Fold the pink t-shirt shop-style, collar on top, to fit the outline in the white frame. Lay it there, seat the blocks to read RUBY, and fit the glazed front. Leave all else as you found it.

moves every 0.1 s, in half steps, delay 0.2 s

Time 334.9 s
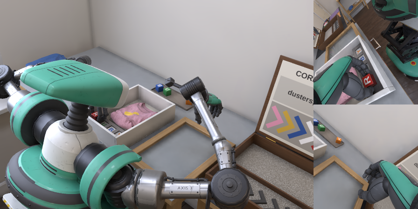C535 R542681490505600506562492578034t515522625i521571625m504571625r487571621l472574609e545664390 L439703526491599509430487570037t515481625i524430626m506430626r490457557l478458552e347670538

Lr500501504l500500502
Lr500500503l500500502
Lr500500502
Lr500500502l500500502
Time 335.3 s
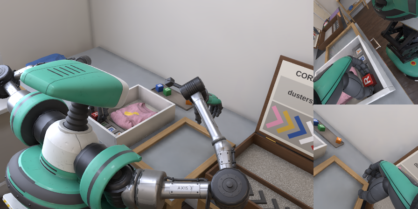C535 R542681490505600506562492578034t515522625i521571625m504571625r487571621l472574609e545664390 L438703526491599509430487570037t515479625i524428626m506428626r490459563l478460556e347670538

Lt499498500
hold
Lr500501501l501500501
hold
hold
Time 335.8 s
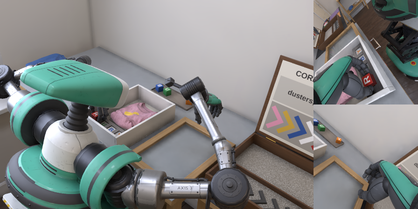C535 R542681490505600506562492578034t515522625i521571625m504571625r487571621l472574609e545664390 L438703526491599509430487570036t515478625i524428626m506428626r490459565l478460558e347670538

L500492500l500501501
L498482502498500500500t501499499
L500474502498498500500
L502472502t500501500
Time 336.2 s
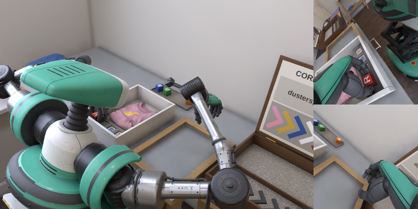C535 R543681490505600506562492578034t515522625i521571625m504571625r487571621l472574609e545664390 L438702526491599509430487570035t515478624i524428626m506428626r490460565l478461559e348671538

L504470502498496498500i499500500
L506468504496494496500
L506468506496494496500r500500501
L508472506496494496500
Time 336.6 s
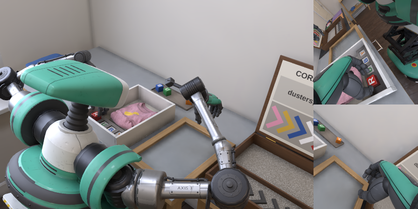C535 R543681490505600506562492578034t515522625i521571625m504571625r487571621l472574609e545664390 L439696527492599507427489568036t515479624i524428626m506428626r490460565l478461559e350674540

L508476506
L508480506498496496500l501500501
L506488504
hold
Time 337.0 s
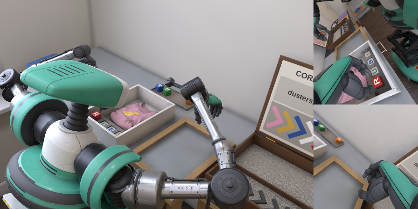C535 R543681490505600506562492578034t515522625i521571625m504571625r487571621l472574609e545664390 L441691528494600504425493566036t515479624i523428626m506428626r490460566l479461559e353678543

hold
hold
L508496508500494500500i500499500
L515492515498488498500
L521490521498484498500
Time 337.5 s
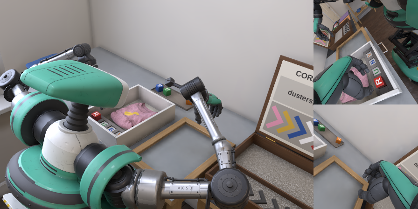C535 R542681490505600506562492578034t515522625i521571625m504571625r487571621l472574609e545664390 L441690528495600504425493565036t515479624i523428626m506428626r490460566l479461560e354678544

L523490521498482498500
L525490523500480498500
L525488523500480496500
L525488525500478496500
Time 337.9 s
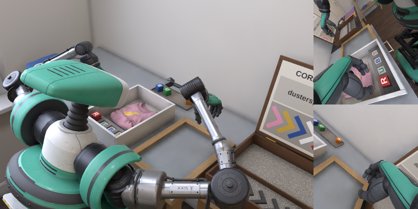C535 R542681490505600506562492578034t515522625i521571625m504571625r487571621l472574609e545664390 L446688532496600502417495556037t515479624i523427626m506428626r490460566l479461560e359682546

L525490525498478496500
L525492527498476496500
L525494527498476496500
L527496527500474498500
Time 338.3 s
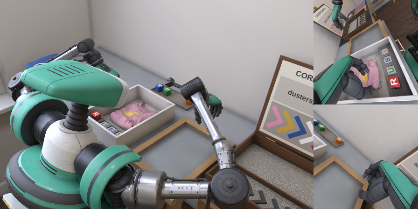C535 R542681490505600506562492578034t515522625i521571625m504571625r487571621l472574609e545664390 L451686538498600500410498543037t515479624i523427626m506428626r490460566l479461560e362683548

L527498525500472498500
L525498525502472498500
L525498527502472500500
L525498527502470500500
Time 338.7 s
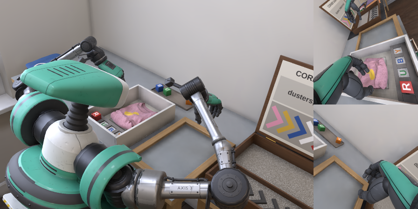C535 R543681490505600506562492578034t515522625i521571625m504571625r487571621l472574609e545664390 L457686543499600499403500525037t515479624i523427626m506428626r490460566l479461560e366684549

L525498527500470500500
L525498527500468500500
L525498527500468500500
L525498527502468500500
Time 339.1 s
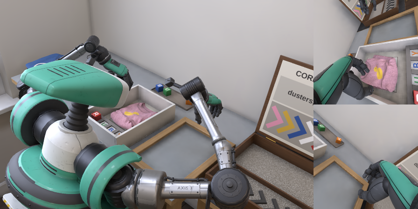C535 R543681490505600506562492578034t515522625i521571625m504571625r487571621l472574609e545664390 L462686549499600500400499505037t515479624i523427626m506428626r490460566l479461560e370685551

L525500527502468500500
L525498527502466500500
L525498527502466498500
L523498527502466498500
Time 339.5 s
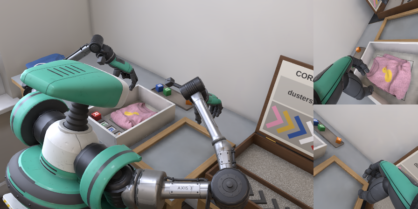C535 R542681490505600506562492578034t515522625i521571625m504571625r487571621l472574609e545664390 L467686554499600500402499482037t515479624i523427626m506428626r490460566l479461560e375685553

L523500527500466500500
L524500529500466500500
L526498529502466500500
L526500529502464500500
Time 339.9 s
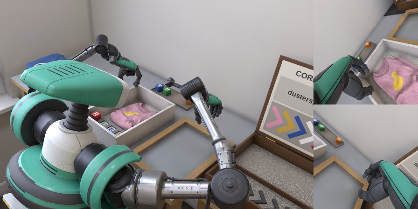C535 R542681490505600506562492578034t515522625i521571625m504571625r487571621l472574609e545664390 L472686560500600499409499459037t515479624i523427626m506428626r490460566l479461560e381685554

L525498527502464500500
L524500529500464500500
L524500529500466500500
L524500529502466500500
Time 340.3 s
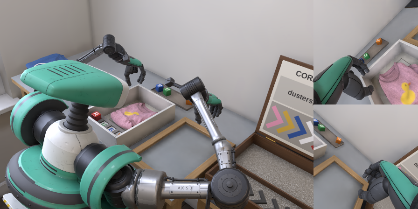C535 R543681490505600506562492578034t515522625i521571625m504571625r487571621l472574609e545664390 L477685566500600500422500438037t515479624i523427626m506428626r490460566l479461560e389684555

L526500529502466500500
L524502529502466500500
L524500529502466500500e536486500
L521502527500466500500
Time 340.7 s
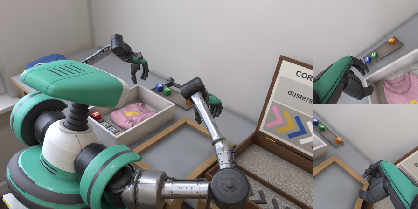C535 R542681490505600506562492578034t515522625i521571625m504571625r487571621l472574609e545664390 L482686572500600500439499421037t515479624i523427626m506428626r490460566l479461560e397684556

L521500527500466500500
L521504527502466500500
L522502529502466500500
L519504527502466500500
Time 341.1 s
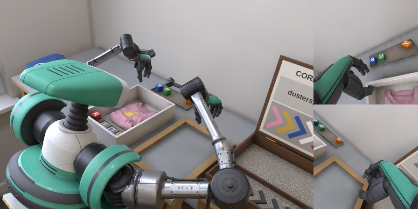C535 R542681490505600506562492578034t515522625i521571625m504571625r487571621l472574609e545664390 L486686578500600499460499408037t515479624i523427626m506428626r490460566l479461560e404681556

L519504527500468500500
L519504525500470500500
L521504527502470500500
L519504527502470500500
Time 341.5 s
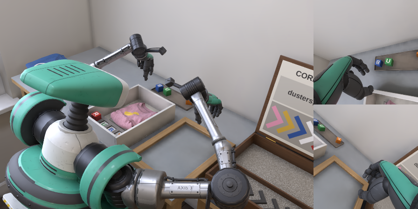C535 R542681490505600506562492578034t515522625i521571625m504571625r487571621l472574609e545664390 L490687584500600499482499402037t515479624i523427626m506428626r490460566l479461560e413680554

L519506525502470500500
L519506525500472500500
L519506525502472500500
L517506525502472500500
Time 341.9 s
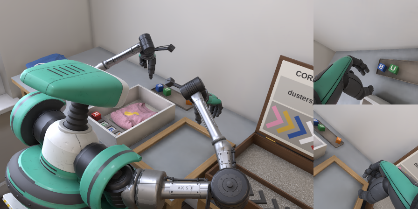C535 R543681490505600506562492578034t515522625i521571625m504571625r487571621l472574609e545664390 L494688589500600500503500400037t515479624i523427626m506428626r490460566l479461560e421678552

L517510523502474500500
L517516523500476500500
L517524523500478500500
L517528521502478500500
